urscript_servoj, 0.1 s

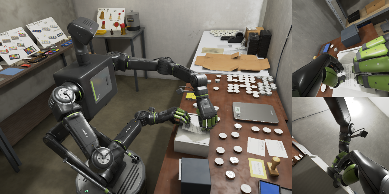R joints 49 22 -80 109 -43 -69 78, 543 26 102, 86 10 -50, 47 22 85, 20, tips 16 28 124, 20 63 125, 4 63 125, -13 61 121, -28 63 109. L joints 83 19 -76 63 86 -61 -14, 623 27 90, 1 0 -100, -58 81 0, 15, tips 15 -31 124, 21 -61 125, 4 -61 125, -13 -62 122, -28 -64 109. Torso joints 287. Base. Camera 724 -755 761, -38 76 -54, 91 40 -8
servoj([0.8567, 0.3792, -1.3880, 1.9030, -0.7453, -1.2041, 1.3562]) # right
rq_move(201) # right
set_thumb([0.016, 0.028, 0.124]) # right
set_index([0.020, 0.063, 0.125]) # right
set_middle([0.004, 0.063, 0.125]) # right
set_ring([-0.013, 0.061, 0.121]) # right
set_little([-0.028, 0.063, 0.109]) # right
servoj([1.4402, 0.3248, -1.3284, 1.0933, 1.5067, -1.0569, -0.2414]) # left
rq_move(216) # left
set_thumb([0.015, -0.031, 0.124]) # left
set_index([0.021, -0.061, 0.125]) # left
set_middle([0.004, -0.061, 0.125]) # left
set_ring([-0.013, -0.062, 0.122]) # left
set_little([-0.028, -0.064, 0.109]) # left
set_torso([0.287])
set_base([0.000, 0.000, 0.0000])

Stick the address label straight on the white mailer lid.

servoj([0.8568, 0.3802, -1.3879, 1.9072, -0.7437, -1.2061, 1.3539]) # right
rq_move(189) # right
set_thumb([0.014, 0.024, 0.123]) # right
set_middle([0.004, 0.064, 0.125]) # right
set_ring([-0.013, 0.064, 0.121]) # right
set_little([-0.028, 0.067, 0.109]) # right
servoj([1.4301, 0.3247, -1.3334, 1.0903, 1.5037, -1.0524, -0.2455]) # left
rq_move(211) # left
set_thumb([0.014, -0.032, 0.124]) # left
set_index([0.022, -0.063, 0.125]) # left
set_middle([0.004, -0.063, 0.126]) # left
set_ring([-0.013, -0.063, 0.122]) # left
set_little([-0.027, -0.065, 0.109]) # left
set_base([0.000, 0.000, -0.0001])
